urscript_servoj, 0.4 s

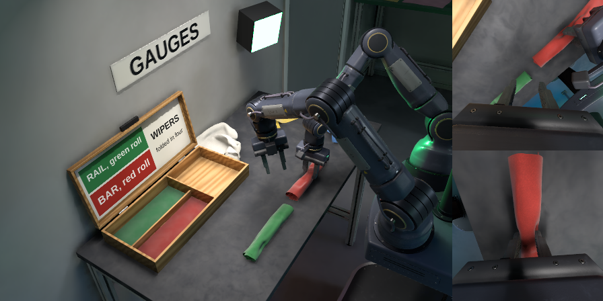R joints -14 52 11 104 -46 41 -29, 432 -32 24, 3 0 -100, 100 0 3, 28. L joints -15 43 -5 82 -13 74 -32, 486 131 150, -24 0 -97, -75 -63 19, 44. Torso joints 492. Base. Camera -31 1070 1068, 48 -63 -62, -82 -56 -7
servoj([-0.2499, 0.9061, 0.1959, 1.8147, -0.7995, 0.7110, -0.5099]) # right
rq_move(190) # right
servoj([-0.2637, 0.7440, -0.0846, 1.4232, -0.2337, 1.2939, -0.5502]) # left
rq_move(153) # left
set_torso([0.492])
set_base([0.000, 0.000, 0.0000])

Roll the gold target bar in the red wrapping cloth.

servoj([-0.2738, 0.8789, 0.1934, 1.8984, -0.7948, 0.6899, -0.4620]) # right
rq_move(237) # right
servoj([-0.3356, 0.6322, -0.1454, 1.5679, -0.2468, 1.1586, -0.3158]) # left
set_base([0.000, 0.000, 0.0001])
